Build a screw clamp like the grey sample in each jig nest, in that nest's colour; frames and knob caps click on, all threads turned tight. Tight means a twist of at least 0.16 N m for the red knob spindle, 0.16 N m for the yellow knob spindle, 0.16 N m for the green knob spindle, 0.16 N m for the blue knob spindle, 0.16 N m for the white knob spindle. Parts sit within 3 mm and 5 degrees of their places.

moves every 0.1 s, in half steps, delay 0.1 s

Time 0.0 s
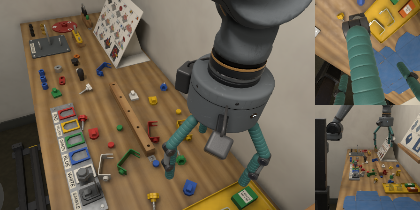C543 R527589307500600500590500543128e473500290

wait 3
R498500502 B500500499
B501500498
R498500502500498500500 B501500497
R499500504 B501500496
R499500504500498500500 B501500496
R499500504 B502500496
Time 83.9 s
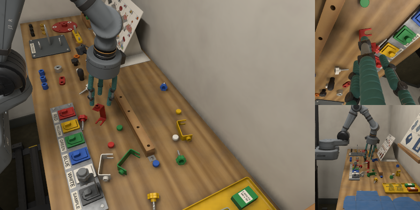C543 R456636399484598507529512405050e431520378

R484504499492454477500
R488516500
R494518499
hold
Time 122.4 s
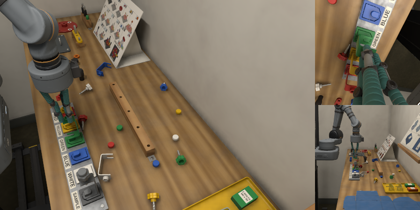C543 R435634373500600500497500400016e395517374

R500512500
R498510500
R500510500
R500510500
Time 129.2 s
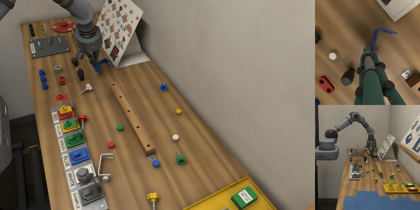C543 R437649472488593534594499535007e412543414

R520460438498548573500
R523468431492548574500
R525474427485544573500
R526478421481542574500
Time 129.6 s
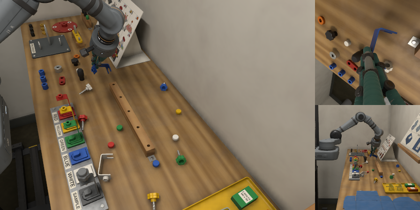C543 R441641458455580540587549500007e435546405

R527482419476536575500
R529488416471532573500e612566456
R532494412467528572500
R532498410464524569500
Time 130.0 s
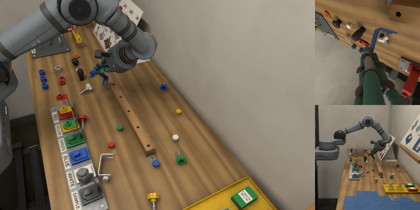C543 R447638443431560541553580472007e453554398

R533506405464518565500
R535516405467512558500
R531530416474506543500
R524540433484504525500
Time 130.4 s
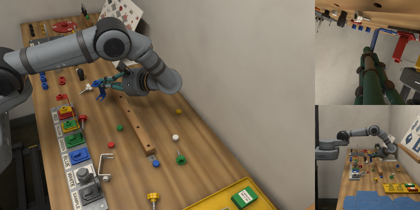C543 R454641423414534538510584447007e475572386

R512538462493502507500
R506530485500500498500
R502518498501498496500
R500506500
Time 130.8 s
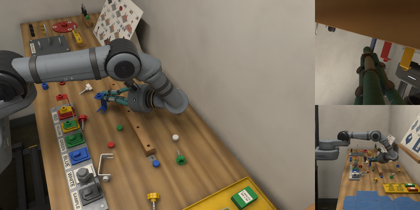C543 R456648416412530537504582443007e482583379

hold
hold
hold
hold
R500502500
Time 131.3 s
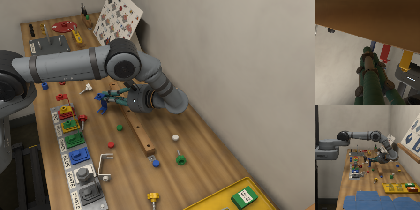C543 R457648416412531537505582443007e482583379

R500506500
R500510500
R500512500
R500510500
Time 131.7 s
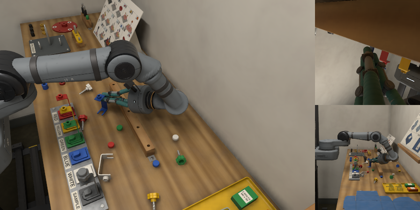C543 R457650416412531537505582443007e482584380

R500506500
R500504500
R500506500
R500506500
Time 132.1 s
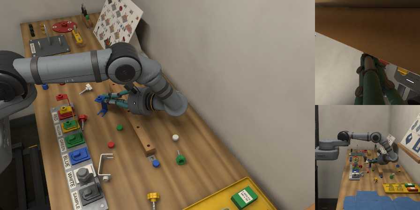C543 R457651416412531537505582443007e482585379

R500500500
hold
hold
hold
hold
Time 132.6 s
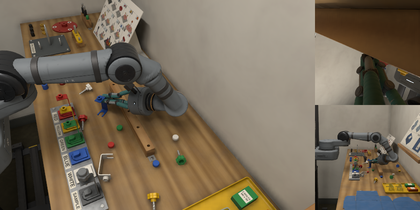C543 R457652416412531537505582443007e482586379

hold
R500500500500500500514
hold
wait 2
R502500498
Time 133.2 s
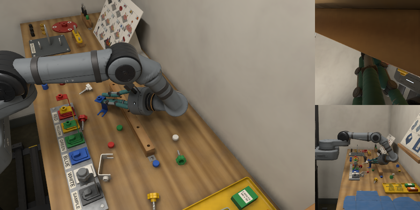C543 R457652416412531537505582443021e482586379

R517494493
R534486486500500498500
R543474479496500488500
R543464477490500473529
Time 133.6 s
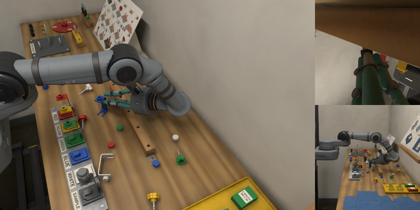C543 R460650414412531537505582443021e484586378

R522460486483500458500
R497464494478500449500
R484470499475500443500
R480476499474498441500
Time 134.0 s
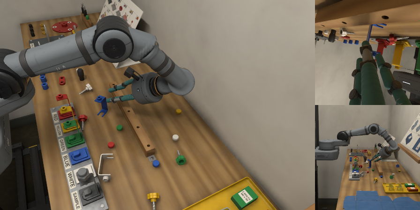C543 R465642411429563531530568433040e468556380

R477478498474498441500
R475480498474498441500
R471480499472500442500
R469482499473500444500e336440526
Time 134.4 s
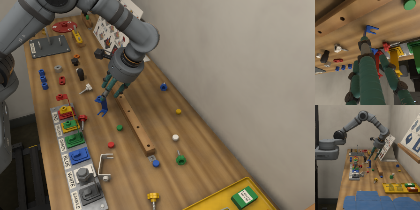C543 R461638410459589519551540424050e444538386

R467488499475498447500
R467492499479498455500
R476504502487500472500
R486518502
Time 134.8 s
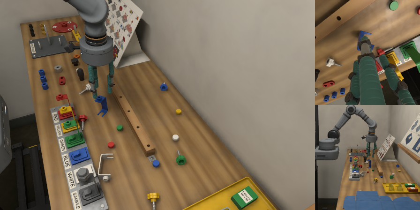C543 R454635410496600502560504420050e412528389

R496520501
hold
hold
hold
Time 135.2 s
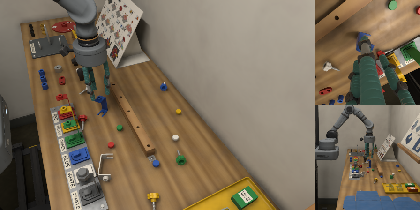C543 R452638410500600500559500420050e409528390

R500508500
R500516502500500500478
R500526502
R500528500
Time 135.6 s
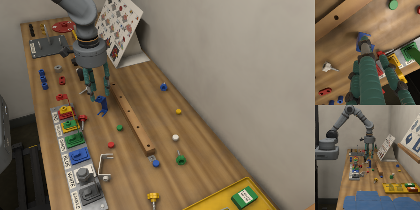C543 R452639410500600500560500420050e410528391

R500522498
R500510500500500500462
R498504500
hold
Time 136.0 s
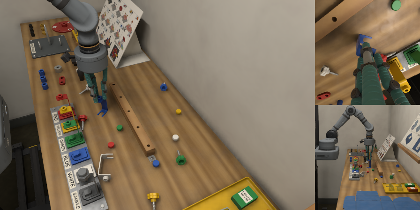C543 R452644410500600500560500420017e412530392

hold
hold
hold
R500498500
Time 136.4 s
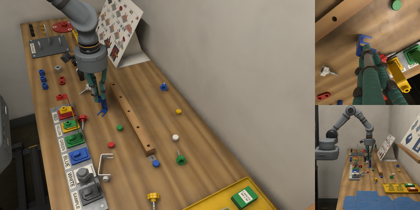C543 R452644410500600500560500420016e412530392

R500480500
R499456496500504500500
R498432486500510500500
R496414474500518500500
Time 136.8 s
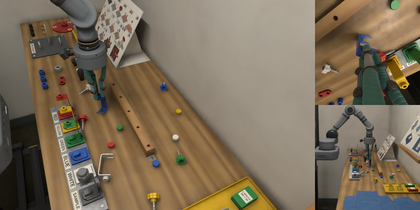C543 R452639410500600500559500419016e410528391

R493410459500526502500
R490414441500532502500
R488426425498536502500
R484440413498538502500
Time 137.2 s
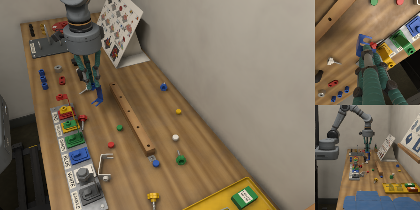C543 R451621402501600501544501410016e400521383

R484460403498540500500
R483478395498540500500
R483500393498538502500
R483520395498534502500
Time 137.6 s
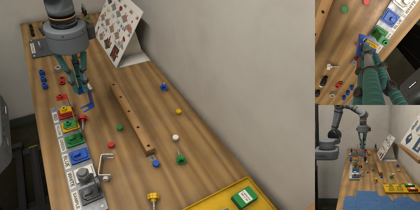C543 R447611382501600501516501401016e391517376

R484546403496528503500
R487566417496520501500
R491574443498510500500
R493572467e537512480
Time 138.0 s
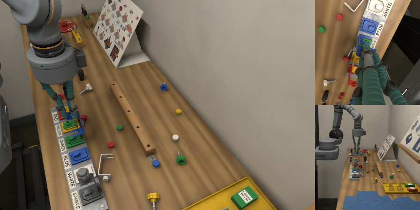C543 R444620362500600501496501400016e394517372

R495556485e530514483
R497536494
R500518500
hold
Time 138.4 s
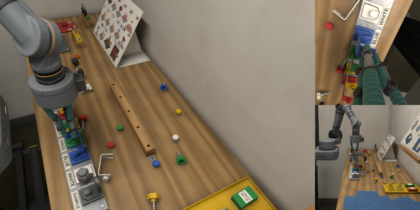C543 R443632357500600500494500400016e400519369

hold
hold
R500502500500496500500
R502506500500494500500
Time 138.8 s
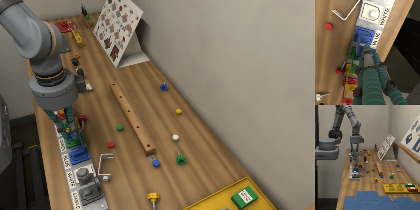C543 R443633357500600500494500400016e401519369

R504508499500494500500
R502510500
R500510500
R500510500
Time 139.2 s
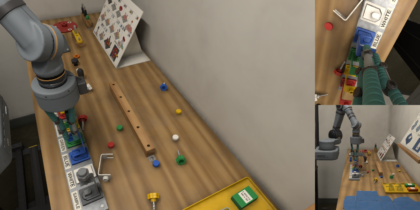C543 R443635357500600500498500400016e403520368

R500510500
R500512500
R500512500
R500510500
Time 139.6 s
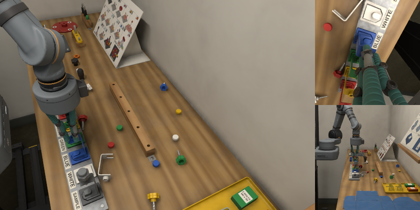C543 R443637357500600500498500400016e405520368

R500510500
R500512500
R500516500
R500520500
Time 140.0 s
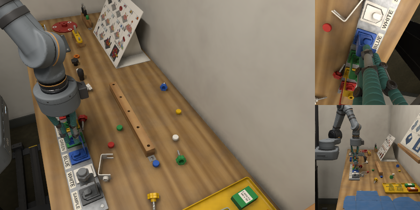C543 R443638357500600500498500400016e405521368

R500522500
hold
hold
R500508500500500500500
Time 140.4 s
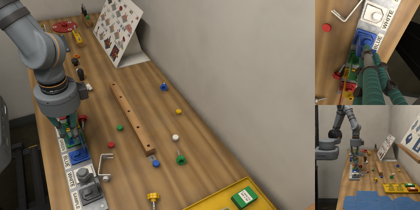C543 R443639357500600500498500400016e406521368

R500502500500500500512
R500500500
hold
R500500500
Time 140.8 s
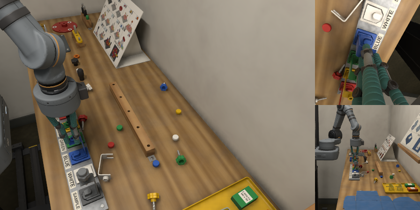C543 R443639357500600500498500400022e405521368

hold
hold
R500498500
R500480500
R502460500500504500500
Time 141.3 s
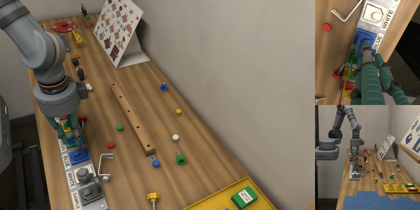C543 R443637357500600500498500400028e404520368

R506454499496530499500
R514462500492560499488
R524482498487584496500
R532502497485598494500
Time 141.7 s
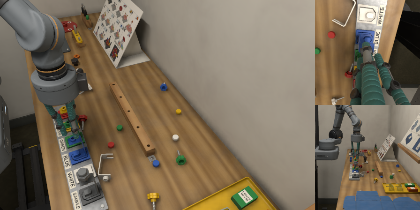C543 R445629357501600496468496405026e400518370

R536518496486602490500
R540526496486602486500
R542536497487600482500
R544548497487592482500e552536508
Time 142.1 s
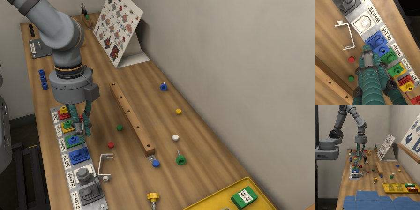C543 R453633356500599484412493454016e408520372

R538562496492568485500e559542505
R528568496494540489500e557544503
R517556495
R506536497
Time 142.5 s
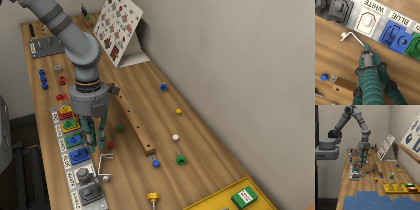C543 R461648355500597477400499495016e423530373

R500516498
hold
hold
hold
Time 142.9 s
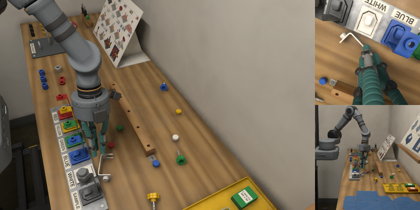C543 R461650355501597477400500495016e424531373

R499510496
R499520494
R501530492
R501536492
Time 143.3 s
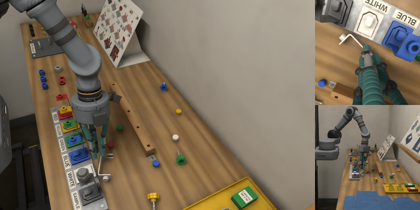C543 R461653354501597477400500495016e425533373

R501536492
R501530494
R501520496
R500510498500500500484
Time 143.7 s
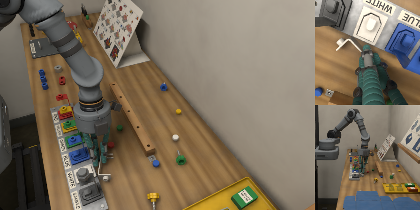C543 R461660352501597477400500495016e429538371

R500502498
hold
R500500500
hold
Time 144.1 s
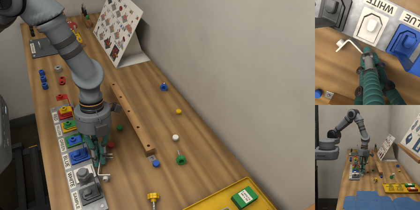C543 R461661352501597477400500495009e430538371

hold
hold
hold
R500498500
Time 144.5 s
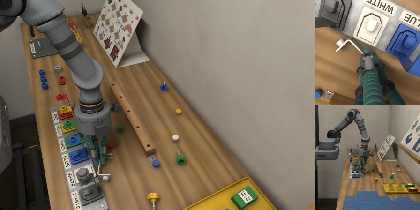C543 R461661352501597477400500495008e430538371

R500484500
R507468503
R532468513
R558478523
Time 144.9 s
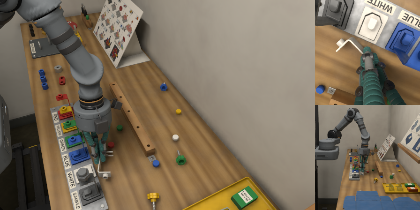C543 R462656353501597477400500495007e428536371

R569494527
R561506525
R537512514
R515516506502500498500
